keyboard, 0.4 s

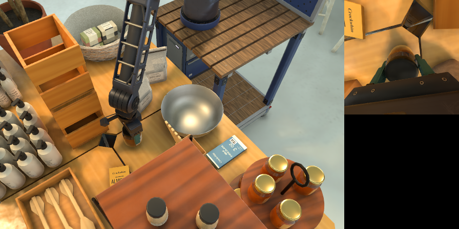R -156 958 568, 0 100 0, -59 0 81, 69. Camera 1758, 0 82 57, 100 0 0

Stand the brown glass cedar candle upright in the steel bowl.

> d28 r66 w7 x10
